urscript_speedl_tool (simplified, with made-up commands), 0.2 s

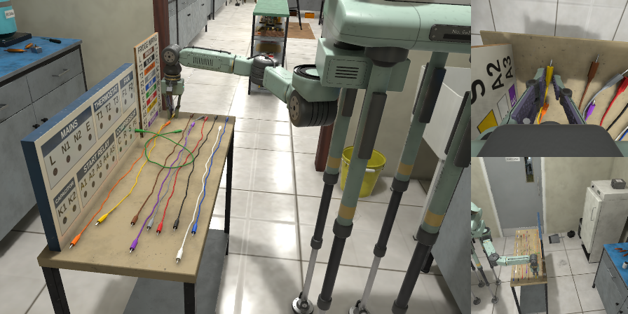R -230 612 1435, -2 100 1, 100 2 -3, 15. Base. Camera 1410, 2 49 87, 100 -4 0

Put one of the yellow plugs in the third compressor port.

speedl(in_tool([-0.003, 0.014, 0.001, -0.06, -0.03, 0.00]), a=5)
rq_move(222)
set_base([0.000, 0.000, 0.00])
